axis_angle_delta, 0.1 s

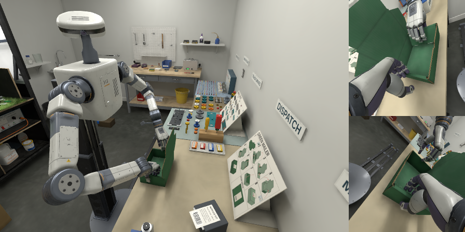R 343 -110 41, 5 4 -100, 3 100 4, 35, tips 15 21 124, 21 70 125, 4 74 125, -12 69 122, -27 71 109. L 350 117 82, 2 -2 -100, -62 78 -3, 35, tips 15 -21 125, 20 -74 125, 4 -67 123, -12 -73 121, -28 -75 109. Base. Camera 592 -765 812, -15 87 -47, 98 17 1

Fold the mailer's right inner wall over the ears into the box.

right position: 0.1 -0.1 -1.2; rotation: -0.94 -0.04 -0.33 1.5; gripper: 2.1; thumb: 0.1 1.2 -0.2; index: 0.0 -0.5 0.0; middle: 0.0 -0.3 0.0; ring: 0.0 -0.2 0.0; little: 0.0 -0.3 0.0
left position: -0.3 0.2 -1.3; rotation: 0.64 0.72 -0.27 2.1; gripper: 3.9; thumb: 0.0 0.0 0.0; index: -0.1 3.0 -0.9; middle: 0.9 -3.8 0.3; ring: 0.0 0.1 0.0; little: 0.0 0.0 0.0
base: 0.0 0.0 0.0
